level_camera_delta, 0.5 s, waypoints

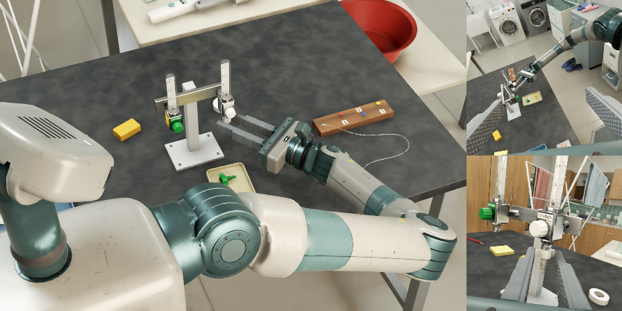R -26 1192 1257, -85 0 53, 53 0 85, 29. L -475 744 916, 84 51 17, 13 11 -99, 128. Camera 1329, -1 72 70, 100 1 0

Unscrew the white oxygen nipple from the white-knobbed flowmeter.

R499499500500580500471 L499500501500500500500
